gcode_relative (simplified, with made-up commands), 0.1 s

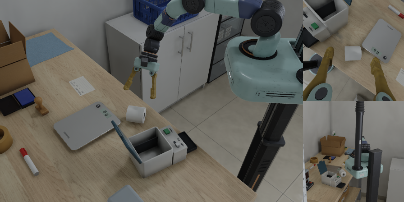R 441 -12 133, 22 54 -81, 93 -38 -1, 100. Camera 344 747 796, 5 -73 -68, -100 -7 1

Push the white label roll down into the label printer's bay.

G91 G1 X0.7 Y-0.8 Z-7.1 A-0.3 B0.3 C0.9 S99.7
